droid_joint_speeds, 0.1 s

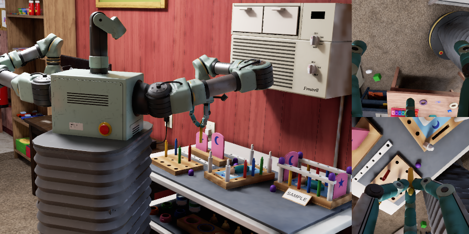R joints 118 63 -107 128 -110 108 52, 368 -297 228, 0 0 -100, -91 41 0, 6, tips 0 -11 146, 10 6 146, -9 5 146. L joints 98 71 -71 117 -133 146 -99, 370 372 288, 0 0 -100, 0 -100 0, 142, tips 0 82 147, 71 -41 147, -71 -41 147. Torso joints 314. Base. Camera -1393 -652 669, 94 25 -23, 26 -97 2

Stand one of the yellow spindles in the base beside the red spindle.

[0.26, 0.74, -0.19, 0.12, -0.33, 0.37, -0.92, 1.00, 0.000, 0.000, 0.000, 0.000, 0.000, 0.000, 0.000, 0.000, 0.000, 0.00, 0.00, 0.00, 0.00, 0.00, 0.00, 0.00, 0.00, 0.000, 0.000, 0.000, 0.000, 0.000, 0.000, 0.000, 0.000, 0.000, 0.000, 0.000, 0.000, 0.00]
